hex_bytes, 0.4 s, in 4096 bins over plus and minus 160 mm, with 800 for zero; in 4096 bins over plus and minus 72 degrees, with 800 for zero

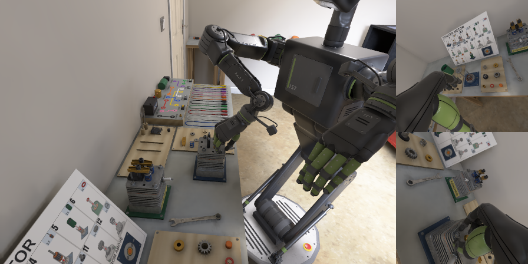R 102 520 656, -12 96 23, -91 -1 -41, 10, tips 15 29 125, 15 64 125, 7 43 74, -10 41 64, -22 39 58. L 260 313 328, 0 100 0, 90 0 43, 96, tips 15 12 123, 21 -106 124, 4 -106 125, -13 -107 122, -28 -104 102. Base. Camera 652, 1 56 83, 100 -2 0

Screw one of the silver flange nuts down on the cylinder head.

7F17F680C6A68132ECE908008008008027ED8008008008008008008188008008008048027FE800800800000800800800800800800800800800800800800800800800800800800
